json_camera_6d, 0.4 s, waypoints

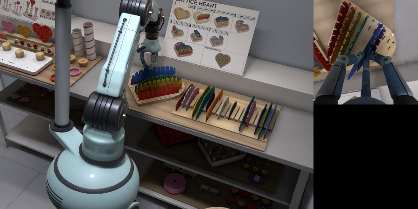R -35 -177 1866, -8 85 53, -33 -52 79, 1, tips 0 -10 146, 6 5 146, -6 5 145. Base. Camera 1906, 0 -79 -61
{"arm": {"position": [-0.035, -0.177, 1.866], "rotation": [-0.940, 0.111, -0.321, -0.330, -0.522, 0.786], "gripper": 0.001, "thumb": [0.000, -0.010, 0.146], "index": [0.006, 0.005, 0.146], "middle": [-0.006, 0.005, 0.145]}, "base": [0.000, 0.000, 0.000]}

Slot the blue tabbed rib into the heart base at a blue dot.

{"arm": {"position": [-0.035, -0.166, 1.875], "rotation": [-0.940, 0.112, -0.322, -0.331, -0.525, 0.784], "gripper": 0.000, "thumb": [0.000, 0.001, 0.140], "index": [-0.006, -0.004, 0.138], "middle": [0.004, -0.002, 0.138]}, "base": [-0.001, 0.000, 0.000]}
